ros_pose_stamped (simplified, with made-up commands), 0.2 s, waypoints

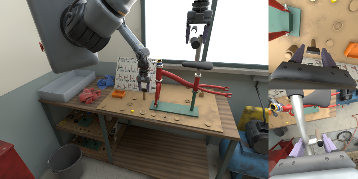R 515 -240 539, 0 0 -100, 64 -77 1, 61. L 479 140 112, 0 0 -100, -64 76 0, 58. Base. Camera -79 -694 698, 42 75 -50, 85 -52 -6
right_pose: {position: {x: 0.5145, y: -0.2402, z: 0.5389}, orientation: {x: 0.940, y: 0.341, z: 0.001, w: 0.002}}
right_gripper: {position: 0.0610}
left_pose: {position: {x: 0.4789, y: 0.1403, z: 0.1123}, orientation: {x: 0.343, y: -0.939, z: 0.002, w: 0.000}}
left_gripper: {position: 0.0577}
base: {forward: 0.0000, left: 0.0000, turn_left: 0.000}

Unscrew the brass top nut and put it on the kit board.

right_pose: {position: {x: 0.5148, y: -0.2403, z: 0.5407}, orientation: {x: 0.940, y: 0.341, z: 0.001, w: 0.002}}
right_gripper: {position: 0.0510}
left_pose: {position: {x: 0.4798, y: 0.1399, z: 0.1233}, orientation: {x: 0.343, y: -0.939, z: 0.002, w: 0.000}}
base: {forward: 0.0001, left: 0.0002, turn_left: 0.000}
